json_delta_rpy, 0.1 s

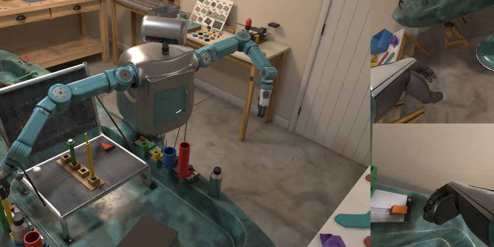R 195 -867 22, 0 0 -100, -39 -92 0, 21, tips 15 28 124, 24 64 126, 7 64 125. L 364 459 66, -24 20 -95, -73 61 31, 40, tips 15 -19 124, 24 -74 125, 6 -74 126. Base. Camera 1374 -949 1066, -63 54 -55, 62 79 6

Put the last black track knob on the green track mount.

{"right": {"position": {"x": 3.7, "y": 2.0, "z": 8.9}, "grip": 0.06}}
